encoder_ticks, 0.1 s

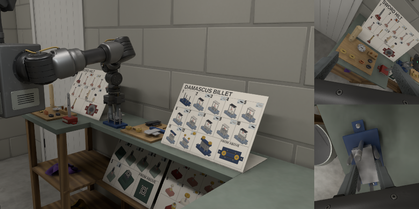R joints 101 15 -117 85 -67 12 -98, 573 -158 873, 0 -1 -100, 98 -21 0, 35. L joints 34 147 -40 144 -5 13 -32, 349 427 1176, 73 -23 -64, 2 -93 36, 110. Torso joints 696. Base. Camera -618 -1226 1306, 81 54 -23, 56 -83 1
3198,2221,715,3018,1283,2189,932,35,2431,3717,1590,3683,1990,2190,1683,110,696,0,0,2048

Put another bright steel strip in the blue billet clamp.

3193,2227,716,3020,1292,2185,930,47,2428,3716,1594,3682,1991,2190,1685,110,696,0,0,2048
